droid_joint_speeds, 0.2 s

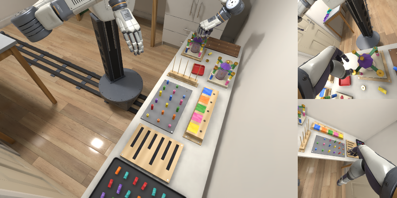R joints 91 46 -70 123 -114 97 -110, 504 -149 1089, 0 0 -100, 100 0 0, 96, tips 15 -12 123, 21 106 124, 4 106 125, -13 107 122, -28 104 102. L joints 91 52 -96 69 127 -99 -111, 532 331 954, 1 -1 -100, 63 78 0, 15, tips 15 -26 125, 15 -68 126, 6 -44 74, -10 -41 66, -22 -39 60. Torso joints 672. Base. Camera 1014 -471 1517, -44 38 -81, 61 79 4

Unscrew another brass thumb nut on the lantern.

[-0.02, 0.01, -0.01, 0.01, -0.02, -0.01, 0.01, 0.00, 0.000, 0.000, 0.000, 0.000, 0.000, 0.000, 0.000, 0.000, 0.000, 0.000, 0.000, 0.000, 0.000, 0.000, 0.000, 0.03, -0.16, -0.01, 0.46, -0.42, -0.63, -1.06, 0.84, 0.000, 0.000, 0.000, 0.000, 0.000, 0.000, 0.000, 0.000, 0.000, 0.000, 0.000, 0.000, 0.000, 0.000, 0.000, 0.008, 0.000, 0.000, 0.00]
